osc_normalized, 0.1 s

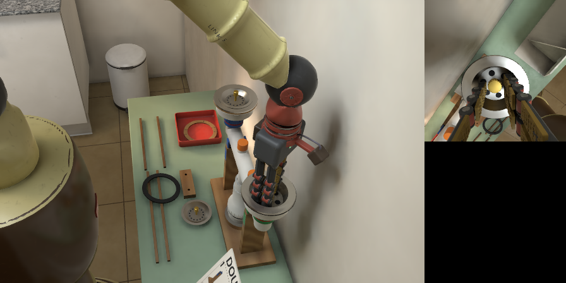R 581 -171 328, -1 0 -100, -77 -64 1, 31. Camera 351 -675 1011, 15 69 -71, 98 -19 2

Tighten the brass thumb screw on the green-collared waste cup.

[-0.002, -0.002, 0.000, 0.000, 0.000, 0.000, 0.78]
